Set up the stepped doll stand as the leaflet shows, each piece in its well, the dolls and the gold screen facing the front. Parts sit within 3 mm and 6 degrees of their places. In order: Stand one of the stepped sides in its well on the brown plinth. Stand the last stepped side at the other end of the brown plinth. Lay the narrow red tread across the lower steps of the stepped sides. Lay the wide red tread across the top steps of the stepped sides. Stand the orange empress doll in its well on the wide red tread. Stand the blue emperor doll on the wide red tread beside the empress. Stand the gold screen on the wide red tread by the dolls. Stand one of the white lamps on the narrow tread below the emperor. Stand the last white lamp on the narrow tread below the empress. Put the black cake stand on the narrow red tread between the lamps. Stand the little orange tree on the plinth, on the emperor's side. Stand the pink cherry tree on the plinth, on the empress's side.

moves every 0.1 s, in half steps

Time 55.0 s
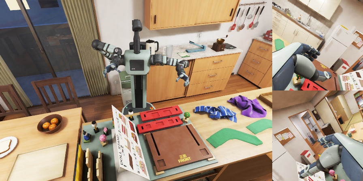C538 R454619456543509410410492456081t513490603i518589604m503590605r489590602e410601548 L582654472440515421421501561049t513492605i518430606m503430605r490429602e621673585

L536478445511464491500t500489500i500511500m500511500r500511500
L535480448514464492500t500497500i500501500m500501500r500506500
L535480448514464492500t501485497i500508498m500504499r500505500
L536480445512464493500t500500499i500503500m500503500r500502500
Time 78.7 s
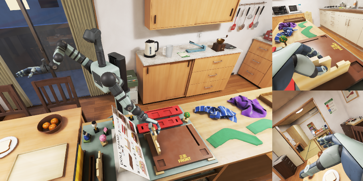C538 R300619455470509405405492529081t513490603i518589604m503590605r489590602e331601553 L525699390519571432402505479019t513477605i518445606m503445605r490444603e454609423

hold
L498484513t500502500i500497500m500497500r500497500
L494470522t500503500i500496500m500496500
L492456530
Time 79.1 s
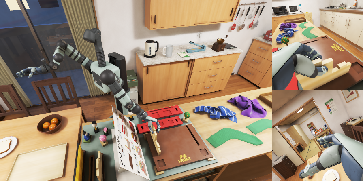C538 R300619455470509405405492529081t513490603i518589604m503590605r489590602e331601552 L524695393519571432402505479024t512479605i518442606m503442605r490442603e453606426

L488446532501500502500t500501500i500500499m500499500r500500499
L478434517504500502500t500502500i500499500m500498500r500498500
L465426499508500502500r500498500
L453418478513500502500i500498500
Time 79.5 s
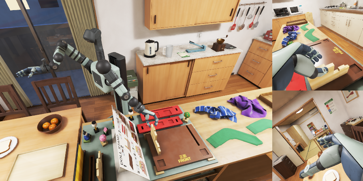C538 R300619455470509405405492529081t513490603i518589604m503590605r489590602e331601552 L519681395518574435402505478027t512481605i518441606m503440605r490440602e446596438

L444416463514500504500
L439418454514500504500
L439422450514498504500
L435428447514498504500
